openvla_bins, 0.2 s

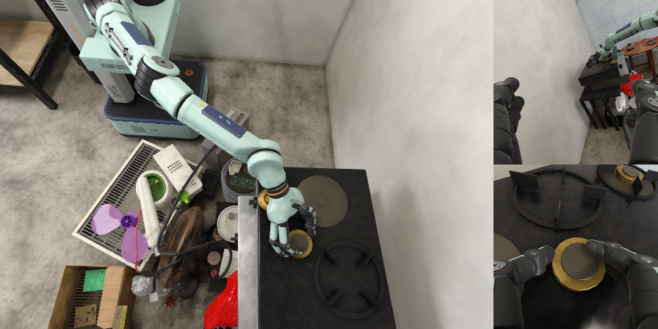R 159 222 728, 41 84 35, -74 53 -41, 55, tips 0 -41 175, 15 21 174, -15 52 178. L 55 -765 857, 34 89 -30, -89 41 19, 152, tips 0 92 177, 15 -91 178, -15 -91 178. Camera 1481, 5 -41 -91

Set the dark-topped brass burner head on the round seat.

129 125 121 128 128 128 60 128 119 130 128 134 130 128 135 130 128 128 128 128 128 128 255 128 128 128 128 128 128 128 128 128
